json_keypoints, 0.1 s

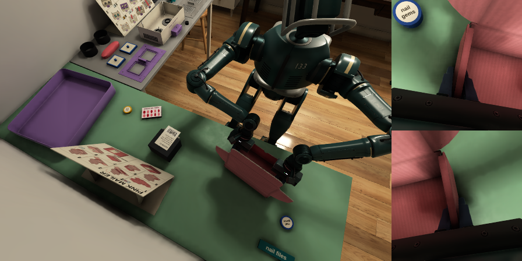R 474 -18 806, 44 -5 -90, -14 -99 -1, 9. L 509 209 806, 45 -5 -89, -14 -99 -2, 15. Base. Camera 849 40 1720, -38 -28 -88, -53 85 -4
{"right": {"points": [421.7, -11.8, 913.4, 476.3, -3.4, 805.9, 472.3, -32.6, 805.6]}, "left": {"points": [454.0, 215.2, 913.0, 506.2, 192.2, 806.0, 511.0, 226.7, 806.5]}, "base": [0.0, 0.0, 0.000]}

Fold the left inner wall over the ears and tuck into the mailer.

{"right": {"points": [421.1, -12.3, 910.5, 477.3, -4.1, 803.9, 473.5, -31.7, 803.5]}, "left": {"points": [452.7, 215.2, 899.7, 507.2, 194.3, 793.6, 511.6, 226.8, 794.6]}, "base": [-0.1, 0.1, 0.000]}
